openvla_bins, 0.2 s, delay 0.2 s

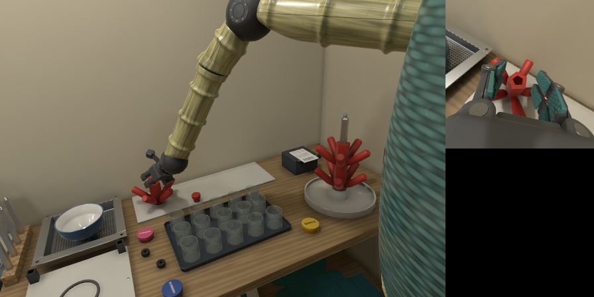R -263 110 1111, -47 31 82, 76 -34 56, 60. Camera 673, -9 -90 -42

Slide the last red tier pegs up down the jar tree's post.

126 138 136 128 128 128 136
